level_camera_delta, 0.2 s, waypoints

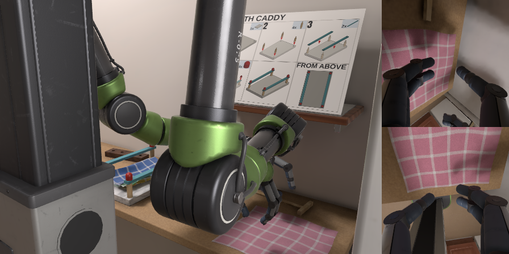R 159 396 720, 7 100 -5, 80 -8 -60, 36, tips 0 -27 145, 12 26 147, -12 26 147. L 263 396 860, 56 72 -42, 57 -69 -43, 36, tips 0 27 146, 12 -26 146, -12 -26 146. Base. Camera 501, 0 24 97, 100 -1 0

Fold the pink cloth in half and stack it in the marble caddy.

R500528499500500500499t500500500i500500500m500500500 L500529500500500500501t500500500i500500500m500500500 B500500500
